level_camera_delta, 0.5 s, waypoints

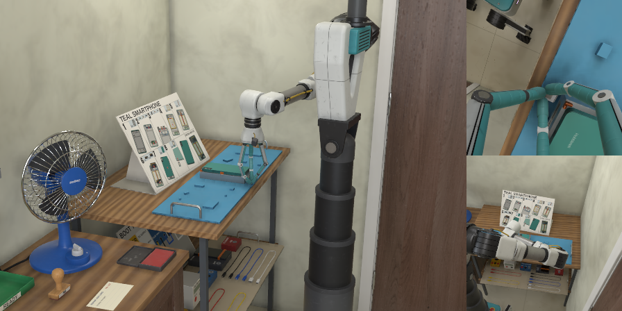R 71 787 2049, 0 100 0, -90 0 44, 3, tips 0 -4 198, 8 3 200, -10 3 200. Base. Camera 809, 0 32 95, 100 -1 0

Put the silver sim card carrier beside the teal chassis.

R501490500500499500497t500501499i491497497m508498497 B500500500
